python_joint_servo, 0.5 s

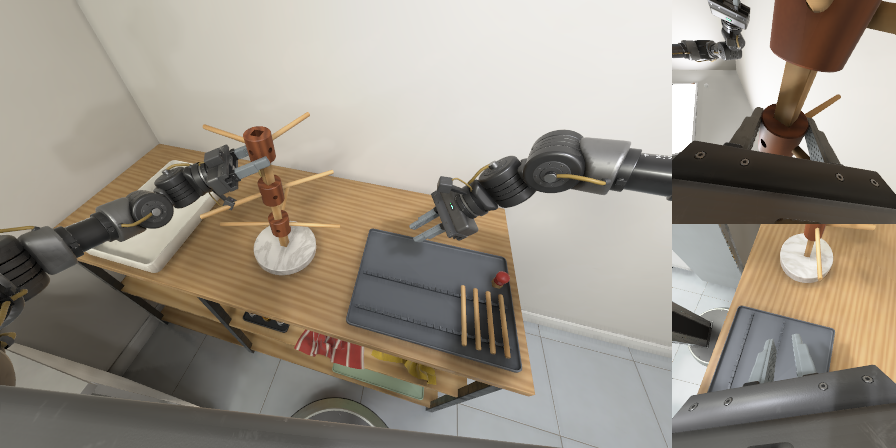R joints 94 42 -109 102 -40 17 48, 530 -153 232, 1 60 -80, 96 23 18, 24. L joints 51 53 -69 89 14 44 -105, 608 215 374, 31 -91 28, 94 33 1, 57. Torso joints 855. Base. Camera 125 7 727, 64 6 -77, 9 -100 0
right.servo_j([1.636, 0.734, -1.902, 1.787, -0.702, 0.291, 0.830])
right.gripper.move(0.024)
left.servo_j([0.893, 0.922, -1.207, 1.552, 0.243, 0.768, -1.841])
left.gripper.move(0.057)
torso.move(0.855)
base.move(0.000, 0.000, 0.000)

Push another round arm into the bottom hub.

right.servo_j([1.648, 0.849, -2.097, 2.026, -0.702, -0.150, 0.234])
left.servo_j([0.897, 0.925, -1.211, 1.554, 0.234, 0.764, -1.840])
left.gripper.move(0.047)
torso.move(0.852)
